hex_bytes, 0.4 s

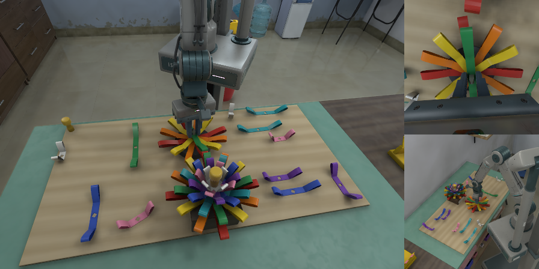R -8 475 444, 0 100 0, -92 0 -40, 17. Base. Camera 545, 3 74 68, 100 -4 0

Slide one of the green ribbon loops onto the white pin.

801800873800800800B56800800800
